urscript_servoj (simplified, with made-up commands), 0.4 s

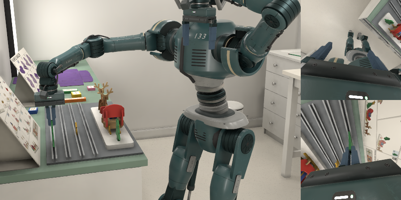R joints 86 36 -97 62 -89 81 -40, 584 -285 112, -1 0 -100, 91 -40 -1, 5. L joints 136 49 -82 125 -39 105 -95, 237 166 431, 0 0 -100, 0 -100 0, 110. Torso joints 475. Base. Camera 1205 1122 620, -60 -75 -27, -78 62 -1
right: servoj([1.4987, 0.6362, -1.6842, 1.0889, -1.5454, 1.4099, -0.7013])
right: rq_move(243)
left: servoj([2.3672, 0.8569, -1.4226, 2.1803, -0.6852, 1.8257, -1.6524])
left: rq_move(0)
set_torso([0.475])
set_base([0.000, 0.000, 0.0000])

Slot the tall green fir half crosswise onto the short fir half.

right: servoj([1.5669, 0.6749, -1.6671, 1.1892, -1.5335, 1.4800, -0.5739])
right: rq_move(255)
